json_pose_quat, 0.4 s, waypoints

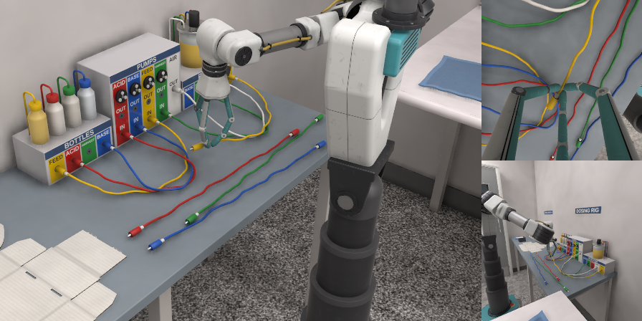R 455 -213 858, 7 -1 -100, -91 41 -7, 5, tips 0 -9 200, 8 6 200, -6 6 200. Base. Camera -275 1092 1795, 37 -75 -55, -89 -46 3
{"arm": {"position": [0.455, -0.213, 0.858], "rotation": [0.028, -0.544, 0.838, -0.021], "gripper": 0.005, "thumb": [0.000, -0.009, 0.200], "index": [0.008, 0.006, 0.200], "middle": [-0.006, 0.006, 0.200]}, "base": [0.000, 0.000, 0.000]}

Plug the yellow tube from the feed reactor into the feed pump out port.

{"arm": {"position": [0.505, -0.237, 0.873], "rotation": [0.068, -0.329, 0.941, -0.034], "gripper": 0.000, "thumb": [0.000, 0.001, 0.197], "index": [-0.002, -0.001, 0.196], "middle": [0.002, -0.001, 0.196]}}
